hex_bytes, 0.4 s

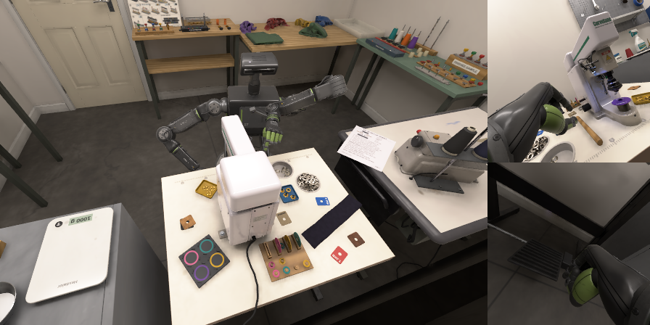R -136 1164 710, 18 98 -7, 22 -11 -97, 0, tips 21 44 80, 18 48 125, 6 44 74, -10 40 66, -22 39 60. L 119 650 687, -23 65 -73, -9 73 68, 4, tips 15 -33 125, 15 -61 126, 6 -43 74, -10 -41 66, -21 -39 60. Base. Camera 1515, 3 73 68, 100 -4 0

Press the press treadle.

91C93CC467F175277BFFF800800800800800800800800800800800800800800800800800800800800800F4F800800800800800800800800800800800800800800800800800800
